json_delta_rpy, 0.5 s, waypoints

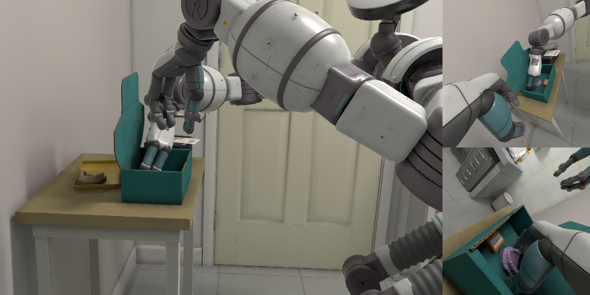R 773 132 28, 39 10 -91, -15 99 4, 71, tips 21 13 153, 30 107 155, 6 102 154. L 660 371 227, -1 -1 -100, -76 66 0, 40, tips 21 -28 153, 30 -88 154, 6 -88 154. Base. Camera 531 1334 431, 4 -97 -25, -100 -5 3

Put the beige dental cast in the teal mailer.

{"right": {"position": {"x": 0.0, "y": 0.0, "z": 43.0}, "grip": 0.61, "thumb": {"thumb_x": 0.1, "thumb_y": -0.9, "thumb_z": 0.0}, "index": {"index_x": 0.0, "index_y": -2.0, "index_z": 0.0}, "middle": {"middle_x": 0.0, "middle_y": 2.4, "middle_z": 1.0}}, "left": {"position": {"x": -0.3, "y": -0.1, "z": 0.3}, "rotation": {"roll": -0.6, "pitch": 0.0, "yaw": 0.0}, "thumb": {"thumb_x": 0.2, "thumb_y": 0.1, "thumb_z": 0.0}, "index": {"index_x": 0.0, "index_y": -0.1, "index_z": 0.0}, "middle": {"middle_x": 0.0, "middle_y": 0.9, "middle_z": -0.2}}, "base": {"forward": 0.2, "left": -0.4, "turn_left": 0.0}}
